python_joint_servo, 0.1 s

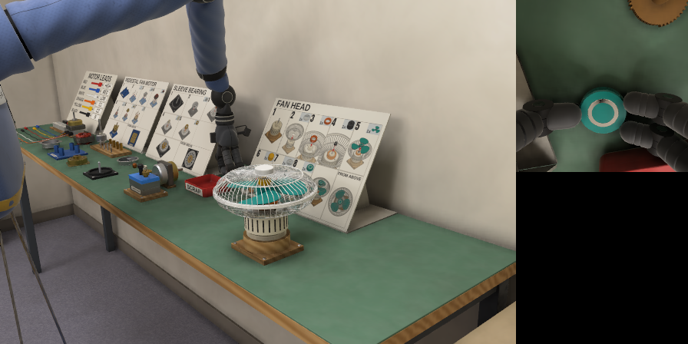R joints 109 -3 -127 89 -52 20 -88, 756 165 8, 0 0 -100, 1 -100 0, 37, tips 0 -31 158, 15 29 160, -15 29 160. Torso joints 625. Base. Camera 278 -1352 490, 34 90 -28, 93 -37 -4
arm.servo_j([1.911, -0.050, -2.219, 1.552, -0.908, 0.342, -1.541])
arm.gripper.move(0.037)
arm.move_thumb(0.000, -0.031, 0.158)
arm.move_index(0.015, 0.029, 0.160)
arm.move_middle(-0.015, 0.029, 0.160)
torso.move(0.625)
base.move(0.000, 0.000, 0.000)

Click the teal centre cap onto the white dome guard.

arm.servo_j([1.916, -0.049, -2.217, 1.552, -0.911, 0.347, -1.542])
arm.gripper.move(0.022)
arm.move_thumb(0.000, -0.024, 0.156)
arm.move_index(0.015, 0.023, 0.158)
arm.move_middle(-0.015, 0.024, 0.158)
